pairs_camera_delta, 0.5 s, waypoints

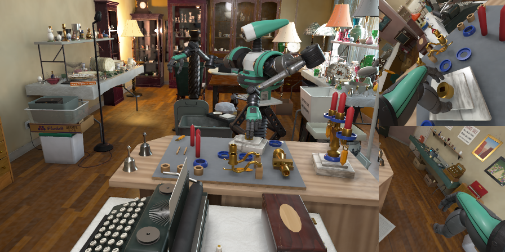R -101 -373 2007, -23 95 19, -86 -11 -49, 40, tips 15 19 124, 24 74 125, 6 74 126, -10 40 65, -21 39 60. L 306 38 1501, 0 95 32, 13 -31 94, 62, tips 15 -8 125, 24 -85 125, 6 -85 125, -10 -40 66, -22 -39 60. Base. Camera 609, 0 -95 -32

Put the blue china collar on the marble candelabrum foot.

R: position x=+0 y=+0 z=+0 grip=+1 thumb thumb_x=+0 thumb_y=-1 thumb_z=+0 index index_x=+0 index_y=+1 index_z=+0 middle middle_x=+0 middle_y=+1 middle_z=+0 ring ring_x=+0 ring_y=+0 ring_z=+0 little little_x=+0 little_y=+0 little_z=+0 | L: position x=+0 y=+13 z=+4 rotation rx=-0.1 ry=+0.0 rz=+0.0 grip=-1 thumb thumb_x=+0 thumb_y=+0 thumb_z=+0 index index_x=+0 index_y=+0 index_z=+0 middle middle_x=+0 middle_y=+0 middle_z=+0 ring ring_x=+0 ring_y=+0 ring_z=+0 little little_x=+1 little_y=+0 little_z=+0 | base forward=+0 left=+0 turn_left=+0.0
